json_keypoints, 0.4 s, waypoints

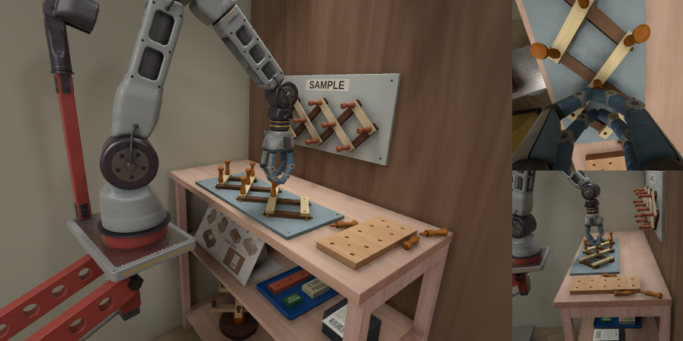R 684 -142 101, 1 1 -100, 96 -28 1, 0, tips 19 -12 148, 18 -2 141, -18 6 147, -18 -6 148. Base. Camera 18 -700 371, 69 67 -28, 70 -71 2
{"arm": {"points": [683.2, -143.1, 221.2, 674.5, -139.3, 101.1, 693.7, -144.9, 101.3], "thumb": [19.0, -11.8, 147.5], "index": [18.4, -2.2, 141.0], "middle": [-18.4, 5.7, 147.5], "ring": [-18.4, -5.6, 147.5]}, "base": [0.0, 0.0, 0.000]}

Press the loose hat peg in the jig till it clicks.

{"arm": {"points": [681.2, -151.3, 234.9, 668.2, -148.6, 115.0, 692.8, -154.5, 114.9], "thumb": [18.3, -11.4, 146.2], "index": [18.4, 10.1, 146.7], "middle": [-18.4, 10.8, 146.5], "ring": [-18.4, -10.7, 146.5]}}
